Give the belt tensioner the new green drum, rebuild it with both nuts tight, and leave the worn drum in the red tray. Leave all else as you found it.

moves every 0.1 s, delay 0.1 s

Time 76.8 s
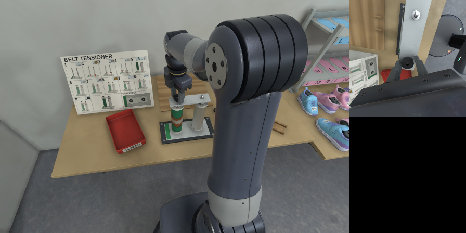C551 R501626373500600500539500408038e522532298 E492551

R501500500500513501500
hold
R501499499
R500499499500500500482
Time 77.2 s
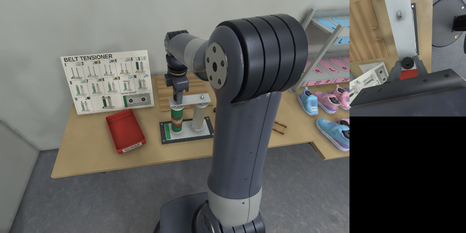C551 R501626373500600500528500404038e522532298 E492551

hold
hold
hold
R501499499500495500500
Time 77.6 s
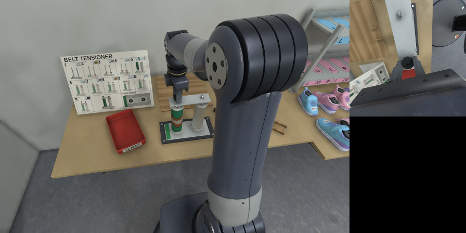C551 R501626373500600500528500404030e522532298 E492551

R501499499500476500500
R501499499500455500500
R501499499499443500500
R501499499499442500500
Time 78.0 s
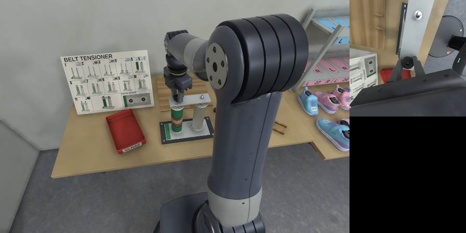C551 R501626373500600500575500434030e522532298 E492551

R501499499499442500500
R501499499499443499500
R501499499499443499500
R501499499499443499500
